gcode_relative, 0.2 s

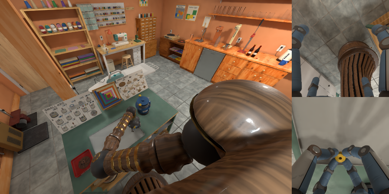R 557 -230 845, 0 0 -100, 77 -64 0, 21, tips 0 -20 177, 20 0 177, 0 21 177, -21 0 177. L 50 563 866, 0 0 -100, 97 23 0, 195, tips 0 110 179, 110 0 179, 0 -110 179, -110 0 179. Base. Head -36 46. Camera 98 -45 1792, 56 -41 -72, -59 -81 0

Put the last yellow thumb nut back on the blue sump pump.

T1 G91 G1 X5.5 Y-19.7 Z44.2 A-0.2 B0.0 C8.4 S6.4
T1 M100 (thumb) 0.0 -0.6 0.9
T1 M100 (middle) -0.1 0.6 0.9
